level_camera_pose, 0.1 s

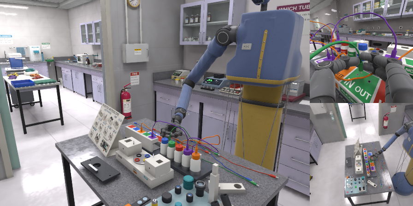R 89 575 1265, -27 5 -96, -96 4 27, 2, tips 0 -15 159, 15 5 160, -15 14 161. Base. Camera 690, 0 27 96, 100 1 0
R522644566473505404404504527002t500500500i500500500m500500500 B500500500

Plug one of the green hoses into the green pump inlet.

R524645566473505404404504527000t500504498i500498499m500496498
